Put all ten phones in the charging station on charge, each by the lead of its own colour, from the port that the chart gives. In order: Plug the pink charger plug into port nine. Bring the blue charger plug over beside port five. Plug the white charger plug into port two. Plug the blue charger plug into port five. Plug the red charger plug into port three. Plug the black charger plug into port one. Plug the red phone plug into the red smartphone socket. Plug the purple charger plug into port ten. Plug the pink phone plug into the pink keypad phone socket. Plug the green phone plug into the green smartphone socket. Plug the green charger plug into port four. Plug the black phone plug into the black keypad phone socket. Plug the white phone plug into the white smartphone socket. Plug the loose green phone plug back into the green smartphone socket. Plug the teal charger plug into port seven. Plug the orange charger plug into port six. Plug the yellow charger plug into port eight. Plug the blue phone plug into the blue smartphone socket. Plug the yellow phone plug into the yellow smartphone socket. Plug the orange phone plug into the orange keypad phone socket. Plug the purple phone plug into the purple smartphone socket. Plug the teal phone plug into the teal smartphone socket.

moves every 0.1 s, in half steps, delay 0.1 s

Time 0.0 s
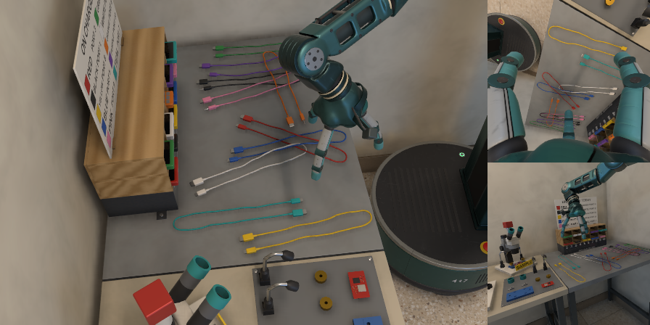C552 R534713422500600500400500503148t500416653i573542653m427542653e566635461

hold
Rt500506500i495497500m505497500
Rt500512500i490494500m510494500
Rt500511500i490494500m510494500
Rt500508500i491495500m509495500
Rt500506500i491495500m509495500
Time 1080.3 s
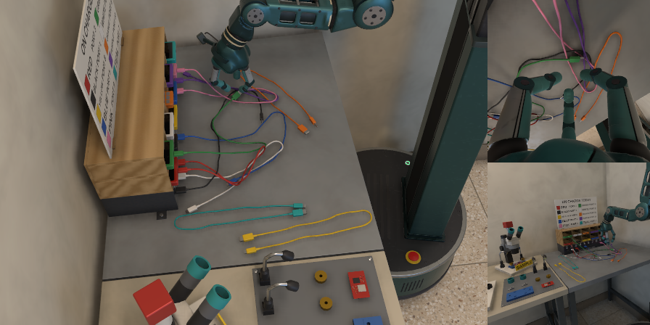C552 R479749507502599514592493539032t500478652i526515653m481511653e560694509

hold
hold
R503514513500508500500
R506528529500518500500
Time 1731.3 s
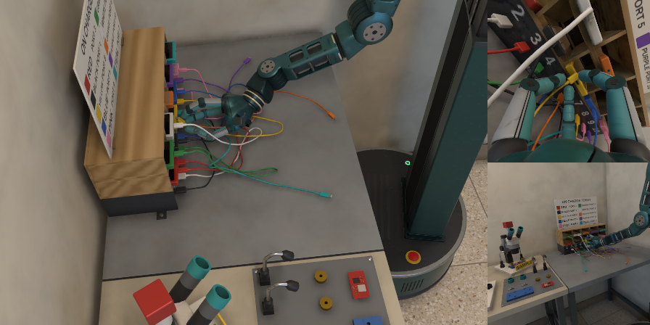C552 R451750474402507480479450584021t500485652i524514652m488507652e560704507

R496504499
hold
hold
hold
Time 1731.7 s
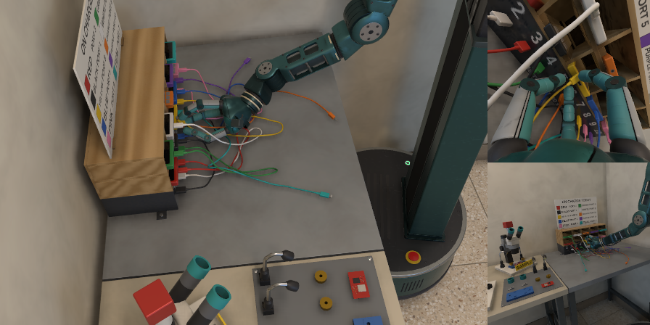C552 R450750474402507480479450584021t500485652i524514652m488507652e559703507

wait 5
Rt500505501i497498500m504498500
hold
Rt500505500m504498500
Rt500503499m505497499
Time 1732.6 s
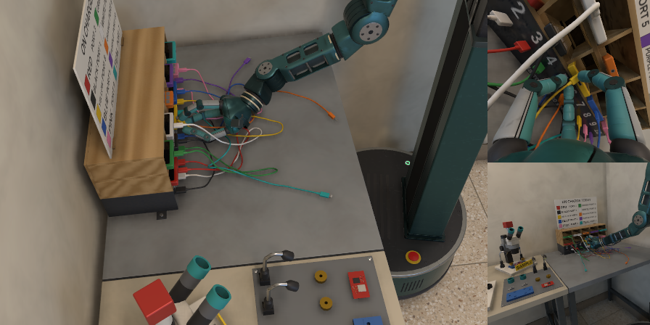C552 R450750474402507480479450584014t500489653i521512652m490506653e559703507

Ri498499500m506497498
Rt500503499m507496497
Rt500503499i497498500m507496496
Rt500502499i496498499m507496495
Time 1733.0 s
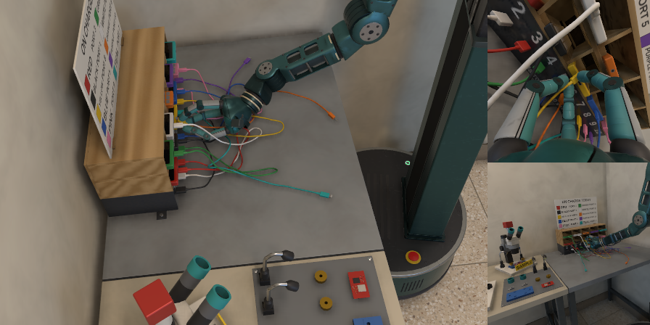C552 R450750474402507480479450584010t500492653i521512653m494503652e559703507

Rt500499500i495497498m505497496
Rm502499499
Rt500501500m500500501
Ri496498498m499500501
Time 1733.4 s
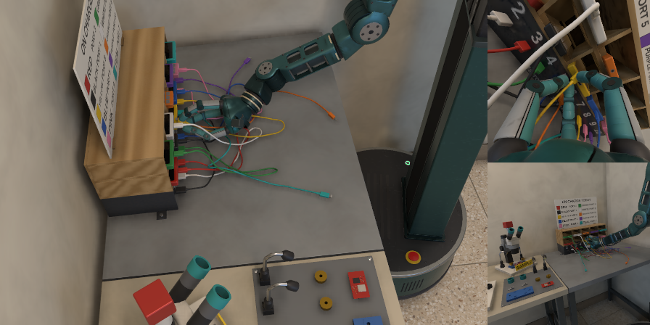C552 R450750474402507480479450584009t500490653i520511653m495503651e559703507

Ri497498498
Ri498499498
Ri500500499m502499498
R498494499i501501500
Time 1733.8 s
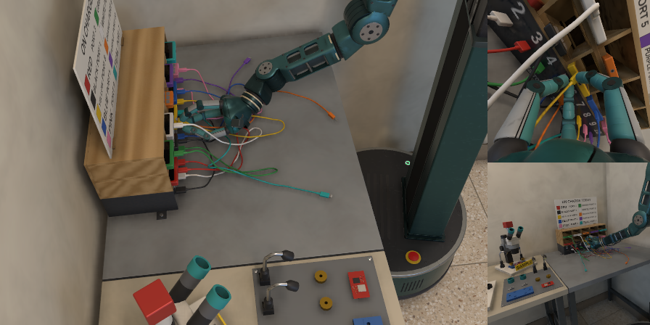C552 R450750474402507480479450584009t500491653i519511651m494504652e559703507

R498488499i502501501
R500482500i501501502m501500500
R502480501
R504478501
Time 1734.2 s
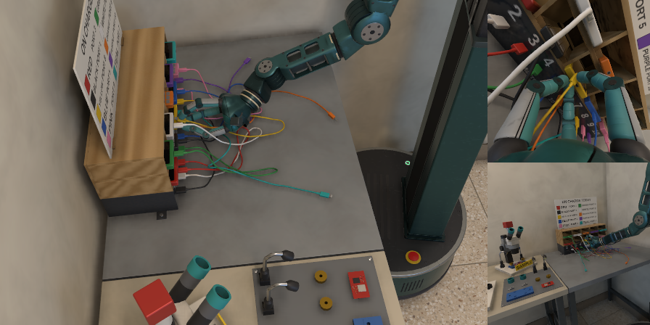C552 R450748474402507480479450584011t500491653i521512653m494504651e561704508

R504480501i499500500
R504488501
hold
hold
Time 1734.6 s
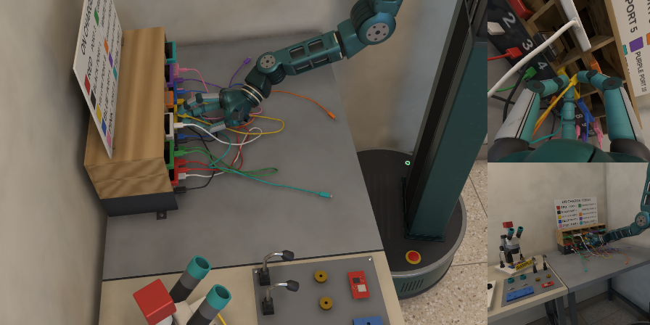C552 R451744474402507480479450584010t500491653i521512653m494504652e563704508

hold
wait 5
Ri496498500
hold
Ri495497500
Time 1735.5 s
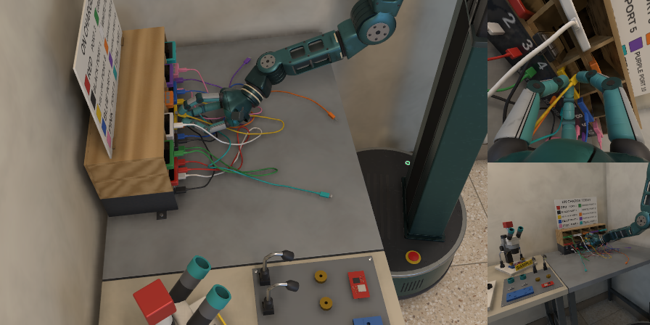C552 R451744474402507480479450584009t500491653i519511653m494504652e563704508

Ri495497499
Ri495497499
Ri494496498
Ri493496497
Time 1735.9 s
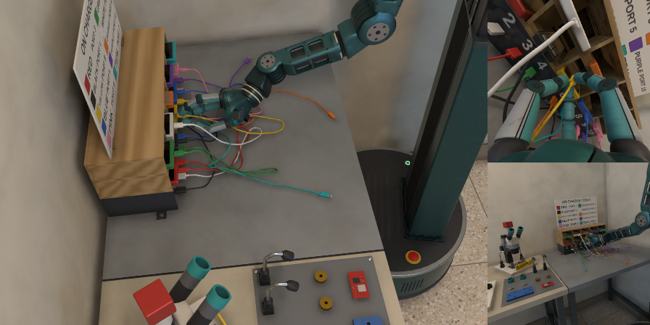C552 R451744474402507480479450584006t500491653i515509653m494504652e563704508

Ri493496496
Ri493496496m502499499
Rt500503498m503498498
Rm504498498
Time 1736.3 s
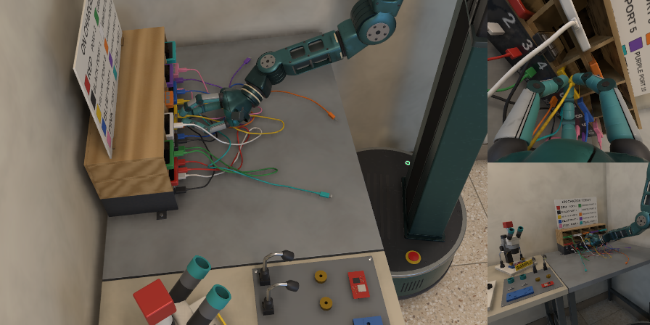C552 R451744474402507480479450584005t500491653i514508652m493504652e563704508

Rt500504497m505497497
Rt500505497
hold
hold
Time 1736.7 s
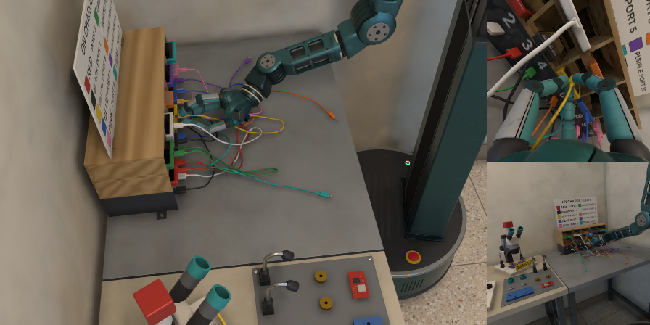C552 R451744474402507480479450584005t500491652i514508652m494503651e563704508

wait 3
R508502502t500501501i500500501m501499500
R515504506
R518510511t500502501i499500500m502499500
R517514515499500498500t500501499i497499498m502499499
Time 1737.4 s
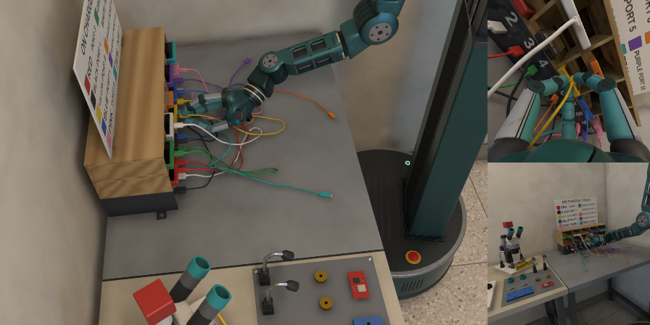C552 R453746476402507480479450584006t500491654i515509654m493504652e565705508

R510520517499500496500i497498497m501499499
R501520517499502496500
R497512512i496498497
R499504504499500498500i495497497m503499498
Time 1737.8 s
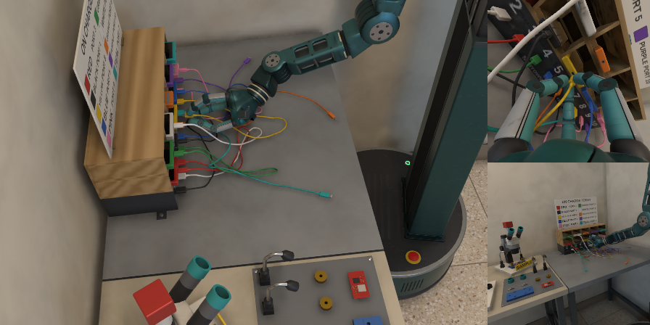C552 R454749478402510480478451585006t500490653i514508652m493504652e565705509

Ri494497498m503498498
R500500500500500500500t500502499m504498497
Ri494496499m505497497
Rt500503498i494496499
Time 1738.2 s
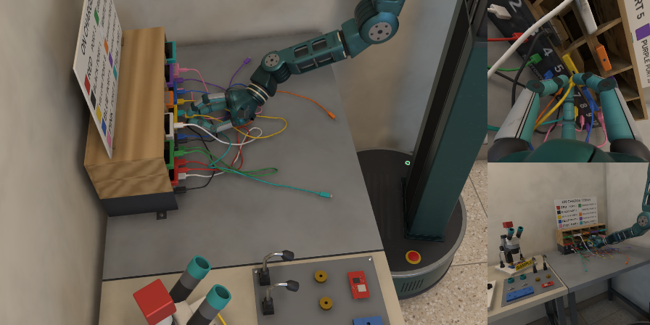C552 R454749478402510480478452585005t500491653i514508653m494504651e565705509

Rt500501499i498499500m501500500
Rt500502499i494496499
Rt500503499i494497499m502499500
Rt500505499i494497500m503498500
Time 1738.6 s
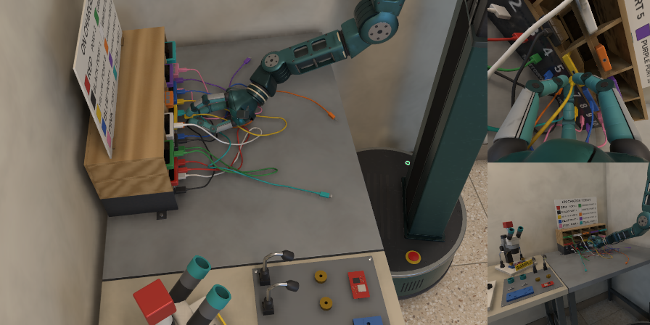C552 R454749478402510480478452585005t500490653i513508654m493504652e565705509

Rt500506499i495497499m504498499
Rt500506498m505497498
Rt500506497m506497496
Rt500500499m501499499
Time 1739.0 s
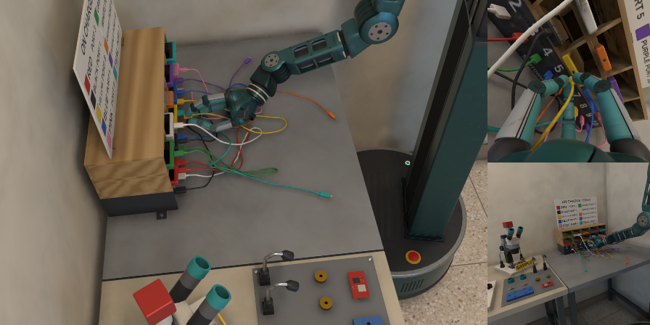C552 R454749478402510480478452585004t500492653i514508656m494504652e565705509

Rt500500498
Rt500501497m501499499
Rt500503497m502499498
Rt500504497m503498497
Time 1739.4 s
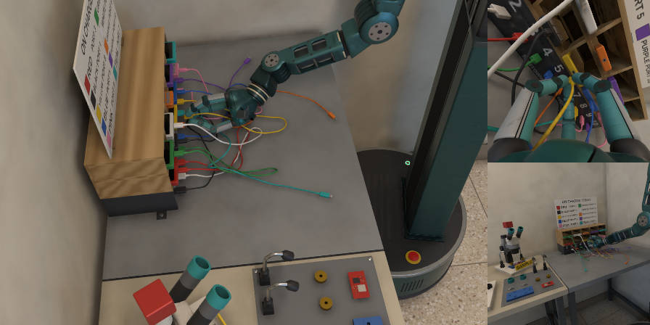C552 R454749478402510480478452585005t500490652i513508655m493504652e565705509

Rt500505499
hold
hold
hold
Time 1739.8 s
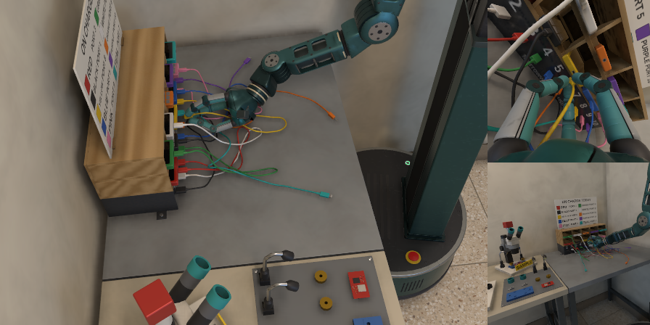C552 R454749478402510480478452585004t500492652i513508655m493504651e565705509

Rt500500501m501499500
hold
Rm502499499
Rt500502499m504497498
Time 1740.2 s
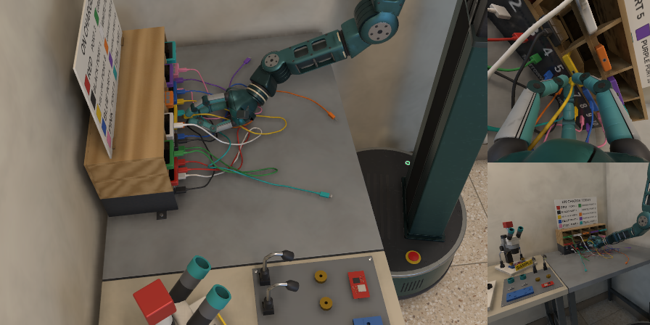C552 R454749478402510480478452585005t500491654i513507655m492504652e565705509

Rt500503497m506496497
Rt500504497m508495497
hold
hold
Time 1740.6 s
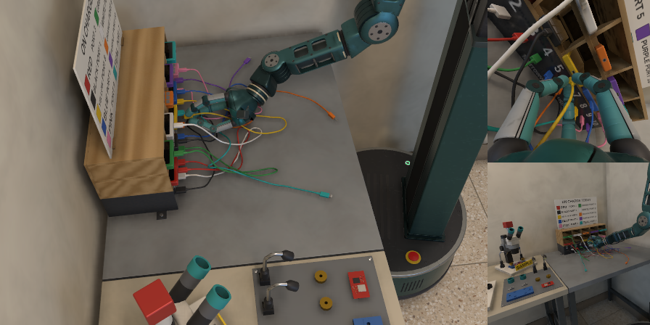C552 R454749478402510480478452585004t500491652i513507655m494504652e565705509

hold
R498500499498496508500t500501500m501500498
R494502500495494517500m499500499
R491502502492494521500m499501499
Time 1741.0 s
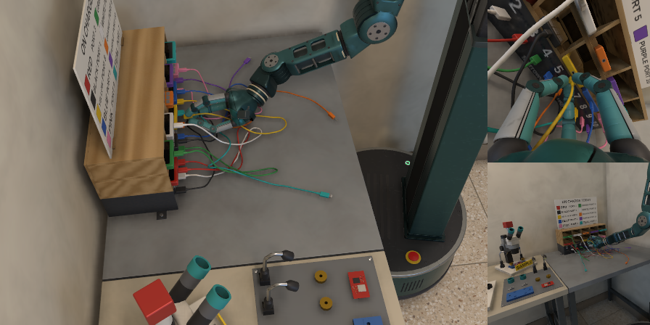C552 R454749478403504478479452585005t500490653i513507655m493504652e562704509

R491502502493494519500t500502499m501499498
R496500501497496512500t500503499m503498497
Rt500504499m506497497
hold
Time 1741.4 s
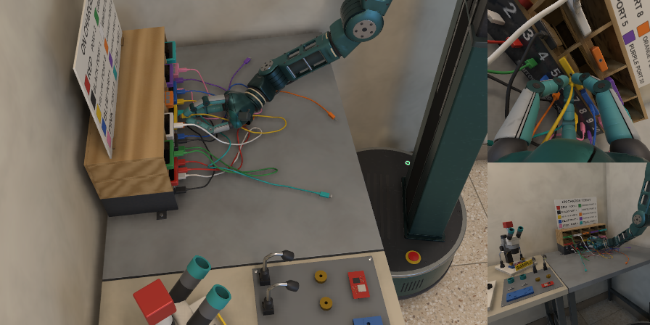C552 R452749478403494475481453586004t500492653i512507655m492504651e557703509

hold
Rt500500499m503498500
Rm505497499
Rt500500498m506496498
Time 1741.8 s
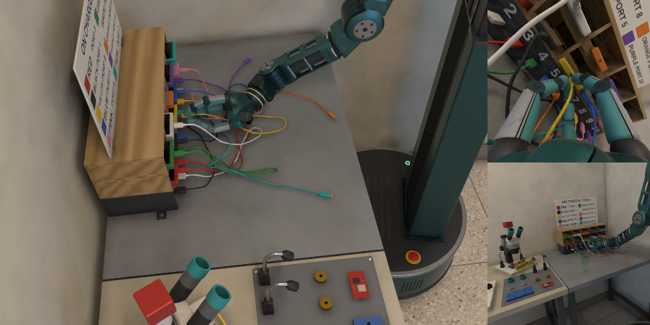C552 R452749478403495475481453586005t500490653i512507655m493504653e557703509

Rt500502498m508495497
Rt500503498m508495496
Rt500503499m509495494
hold
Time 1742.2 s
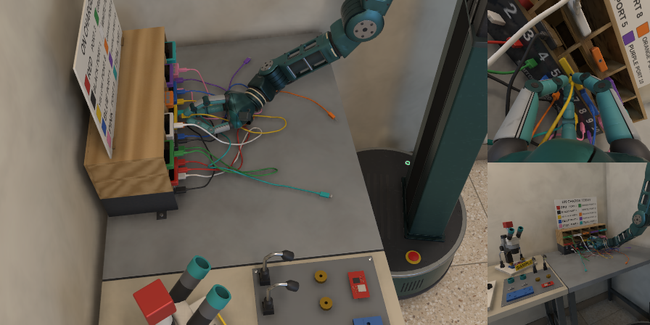C552 R453749478403495475481453586004t500490652i513508656m494503652e557703509

hold
hold
R499500498497498503500
R497500495494498507500
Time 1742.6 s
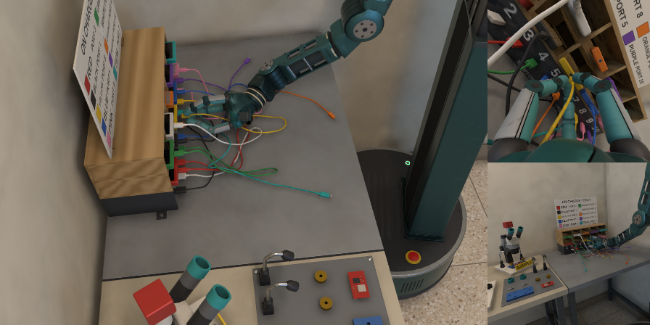C552 R452749478404493475481454587004t500491652i513508656m495503652e556703509

hold
hold
hold
hold
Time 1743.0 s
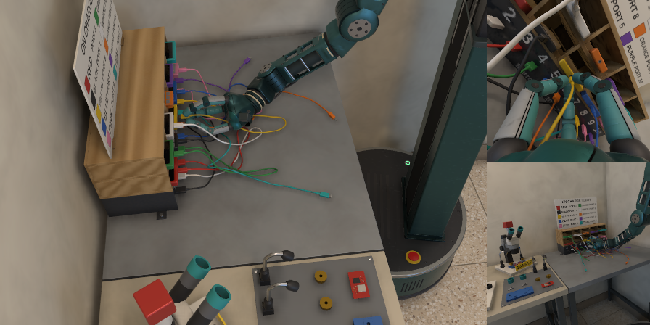C552 R452749478404491475481455587004t500491652i513508656m495503652e554702509

hold
hold
hold
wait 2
R498500501
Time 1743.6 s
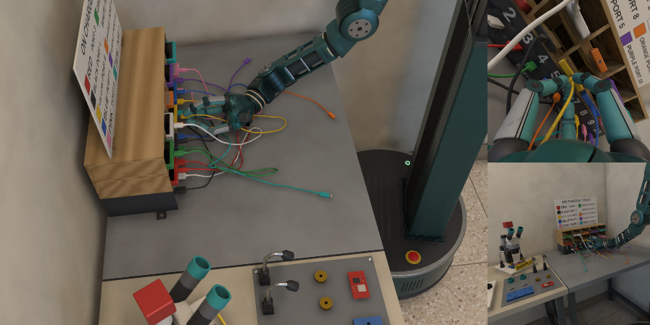C552 R452749478404491475481454587004t500491652i513508656m495503652e554702509

R496500501
hold
R496502499
hold
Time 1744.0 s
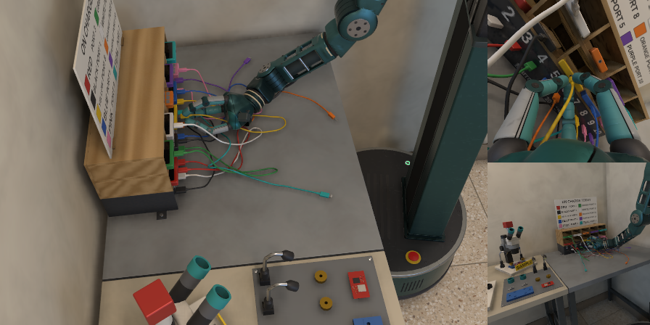C552 R451749478404491475481454587004t500491652i514508656m495503652e553702509

hold
R498498501
R496498501
R496498499
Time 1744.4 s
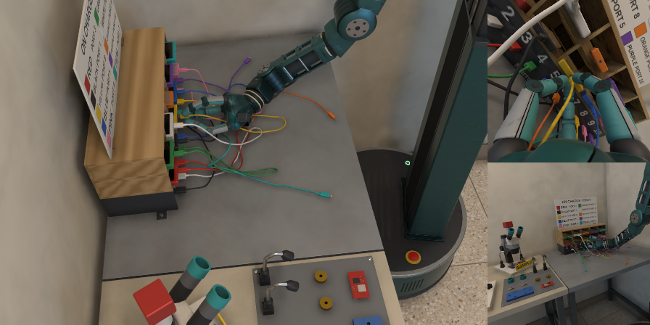C552 R451749478404491475481455587004t500491652i514508656m495503651e552702509

hold
R496500499
hold
hold
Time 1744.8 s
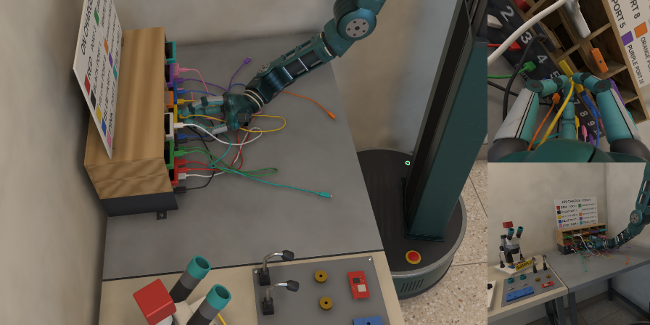C552 R451749478404491475481455587004t500491652i514508656m495503651e552702509

R496500499
hold
hold
hold
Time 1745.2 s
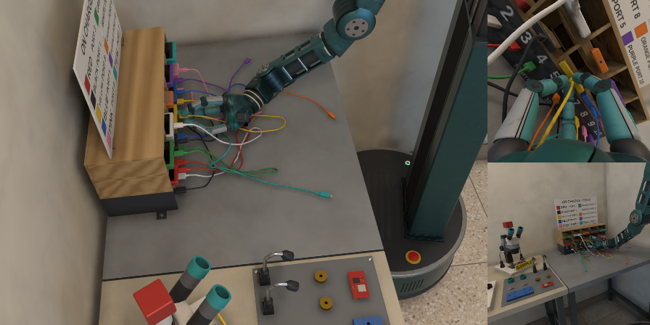C552 R451749478404491475481454587004t500491652i514508656m495503651e552701509

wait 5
R496500501
R497500503
R496500505
hold
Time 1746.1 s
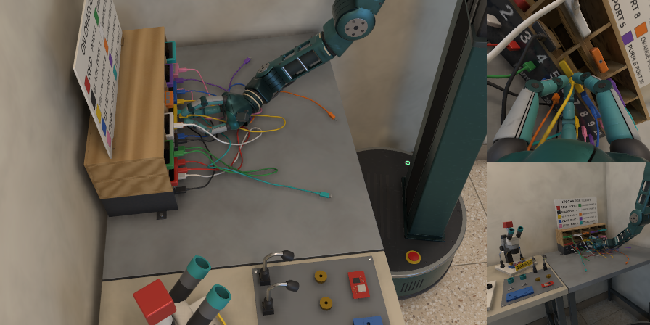C552 R451749478404491475481454587004t500491652i514508656m495503651e552701509

R495500503
hold
R494500500
hold
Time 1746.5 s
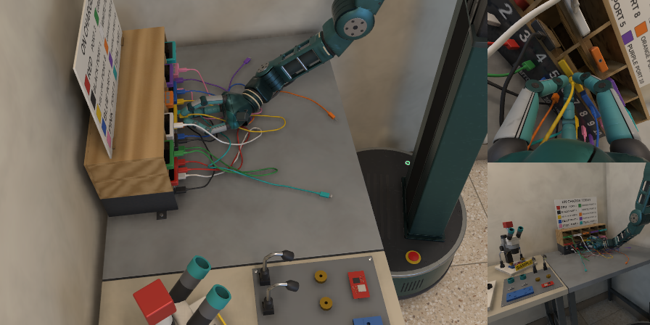C552 R451749478404491474481454587004t500491652i514508656m495503651e551701509

R494500500
hold
hold
hold
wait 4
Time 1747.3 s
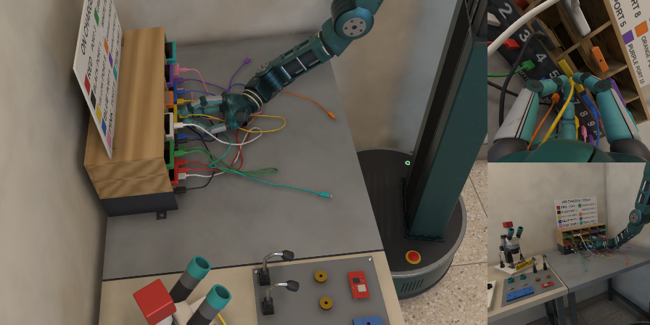C552 R450749478404491474481454587004t500491652i514508656m495503651e551701509

Rt500501501m498501501
R496498499
Rt500501500m497502501
R496502499t500502499m499500500
R496500499t500503498m501499499
